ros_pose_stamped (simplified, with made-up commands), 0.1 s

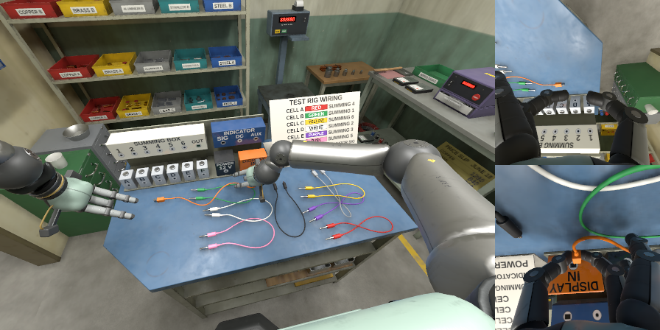R 641 -140 891, 59 2 -81, -3 100 1, 7, tips 0 -15 144, 23 78 144, 0 10 146, -23 78 145. L 492 342 1034, 21 -4 -98, 18 98 -1, 24, tips 0 22 129, 23 -103 129, 0 -20 130, -23 -100 132. Base. Camera 134 -14 1516, 68 -13 -72, -19 -98 0
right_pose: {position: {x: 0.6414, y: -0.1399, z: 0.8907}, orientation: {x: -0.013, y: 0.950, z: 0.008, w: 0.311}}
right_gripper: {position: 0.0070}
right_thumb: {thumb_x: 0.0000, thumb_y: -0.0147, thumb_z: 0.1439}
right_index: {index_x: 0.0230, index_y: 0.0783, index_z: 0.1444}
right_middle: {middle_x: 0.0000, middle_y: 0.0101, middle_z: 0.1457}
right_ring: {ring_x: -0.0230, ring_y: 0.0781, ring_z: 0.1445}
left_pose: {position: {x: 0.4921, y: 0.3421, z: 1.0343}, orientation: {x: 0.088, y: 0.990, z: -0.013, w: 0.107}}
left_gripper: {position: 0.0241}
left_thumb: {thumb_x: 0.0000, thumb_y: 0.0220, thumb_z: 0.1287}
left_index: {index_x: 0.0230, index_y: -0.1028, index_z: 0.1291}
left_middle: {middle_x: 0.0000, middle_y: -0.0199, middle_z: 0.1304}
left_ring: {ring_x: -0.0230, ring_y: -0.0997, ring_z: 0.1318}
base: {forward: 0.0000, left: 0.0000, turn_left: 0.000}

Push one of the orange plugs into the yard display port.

right_pose: {position: {x: 0.6449, y: -0.1398, z: 0.8840}, orientation: {x: -0.015, y: 0.950, z: 0.009, w: 0.312}}
right_gripper: {position: 0.0000}
right_thumb: {thumb_x: 0.0000, thumb_y: 0.0115, thumb_z: 0.1297}
right_index: {index_x: 0.0230, index_y: 0.0791, index_z: 0.1444}
right_middle: {middle_x: 0.0000, middle_y: -0.0281, middle_z: 0.1197}
right_ring: {ring_x: -0.0230, ring_y: 0.0791, ring_z: 0.1444}
left_pose: {position: {x: 0.4924, y: 0.3418, z: 1.0343}, orientation: {x: 0.088, y: 0.990, z: -0.013, w: 0.107}}
left_gripper: {position: 0.0240}
left_thumb: {thumb_x: 0.0000, thumb_y: 0.0218, thumb_z: 0.1286}
left_index: {index_x: 0.0230, index_y: -0.1028, index_z: 0.1292}
left_middle: {middle_x: 0.0000, middle_y: -0.0206, middle_z: 0.1304}
left_ring: {ring_x: -0.0230, ring_y: -0.1035, ring_z: 0.1279}
base: {forward: 0.0001, left: 0.0000, turn_left: 0.000}
